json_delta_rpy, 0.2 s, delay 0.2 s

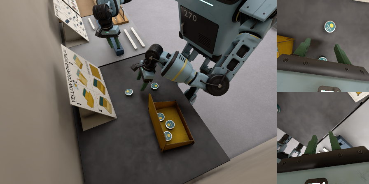R 504 -252 963, -11 14 -98, 63 -75 -18, 35. L 519 39 894, 32 -12 -94, -36 -93 0, 72. Base. Camera 799 474 1551, -30 -49 -82, -82 57 -4

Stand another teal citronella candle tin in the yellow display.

{"left": {"position": {"x": 8.2, "y": -10.1, "z": -4.2}}, "base": {"forward": -0.2, "left": -0.3, "turn_left": 0.0}}
